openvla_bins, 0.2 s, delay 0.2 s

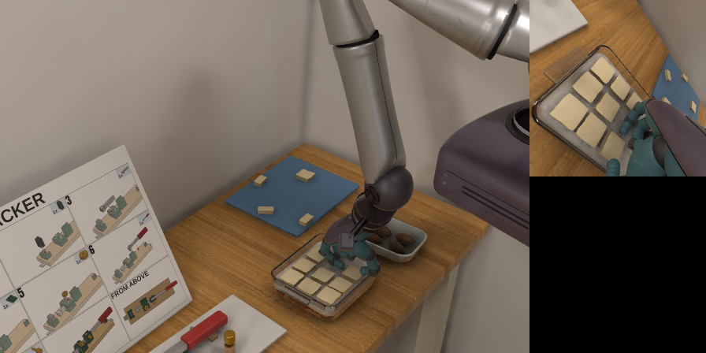R 160 171 1376, 29 79 54, -76 -15 63, 21, tips 17 22 107, 17 72 108, 6 44 72, -10 41 63, -22 40 57. Camera 935, 3 -83 -55

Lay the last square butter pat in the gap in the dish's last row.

128 114 124 129 129 133 57 128 128 128 128 128 128 128 128 128 128 128 129 128 128 128
